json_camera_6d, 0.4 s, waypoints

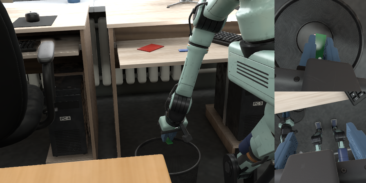R 361 -338 1177, 3 92 40, 99 -7 8, 94. L 116 175 1282, -12 61 78, 95 -15 27, 19. Camera 1041, -3 -92 -40
{"right": {"position": [0.361, -0.338, 1.177], "rotation": [-0.101, -0.396, 0.913, 0.994, -0.071, 0.079], "gripper": 0.094}, "left": {"position": [0.116, 0.175, 1.282], "rotation": [-0.280, -0.779, 0.560, 0.952, -0.150, 0.268], "gripper": 0.019}}

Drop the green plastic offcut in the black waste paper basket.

{"right": {"position": [0.361, -0.338, 1.177], "rotation": [-0.101, -0.396, 0.913, 0.994, -0.071, 0.079], "gripper": 0.094}, "left": {"position": [0.117, 0.174, 1.282], "rotation": [-0.279, -0.779, 0.562, 0.952, -0.150, 0.266], "gripper": 0.059}}
